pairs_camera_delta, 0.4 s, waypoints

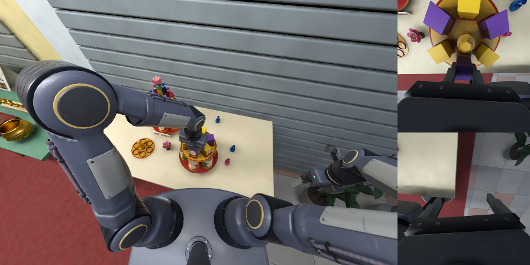R 439 209 551, 0 56 83, 100 6 -4, 110. L -21 78 655, 0 56 83, 93 30 -20, 33. Base. Head 0 56. Camera 795, 0 -56 -83

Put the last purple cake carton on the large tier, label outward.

R: position x=-1 y=+0 z=+0 rotation rx=-0.1 ry=-0.3 rz=-0.4 | L: position x=-1 y=+11 z=+15 rotation rx=+0.1 ry=+0.1 rz=+0.0 grip=-3 | base forward=+0 left=-1 turn_left=+0.0 | head pan=-0.1 tilt=+0.0
